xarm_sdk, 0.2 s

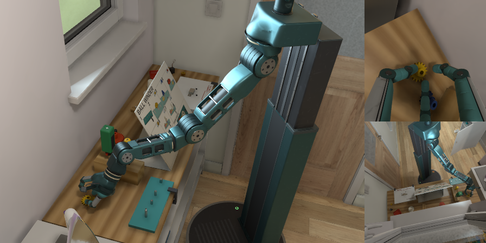R 714 75 843, 52 -38 -76, -20 -92 32, 37, tips 0 -27 152, 23 14 153, -23 13 153. Base. Camera 692 1079 1927, -24 -76 -60, -96 26 6
arm.set_servo_cartesian([714.0, 75.0, 842.9, 157.1, -33.9, 0.8])
arm.set_gripper_position(215)
arm.move_thumb(0.0, -27.1, 152.3)
arm.move_index(23.4, 13.5, 152.5)
arm.move_middle(-23.2, 13.4, 152.5)
base.move(0.0, 0.0, 0.0)

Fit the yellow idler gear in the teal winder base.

arm.set_servo_cartesian([720.6, 70.7, 834.8, 157.2, -34.0, 0.8])
arm.set_gripper_position(217)
arm.move_thumb(0.0, -27.6, 153.2)
arm.move_index(23.6, 13.5, 152.8)
arm.move_middle(-23.8, 13.6, 152.8)
